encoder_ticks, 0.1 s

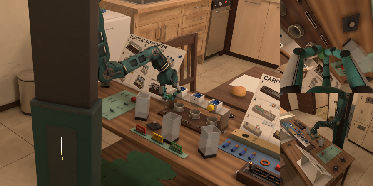R joints 38 7 97 -30 -70 -126, 377 -294 122, 13 -7 -99, -3 100 -8, 17, tips 0 -23 152, 3 2 147, -20 12 152. Torso joints 779. Base. Camera -1170 -494 883, 88 19 -43, 24 -97 6
2482,2122,3152,1706,1255,617,17,0,-23,152,3,2,147,-20,12,152,779,0,0,2048

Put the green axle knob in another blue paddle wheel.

2483,2104,3164,1699,1282,649,1,0,-11,147,2,-1,146,-9,-1,146,779,0,0,2048
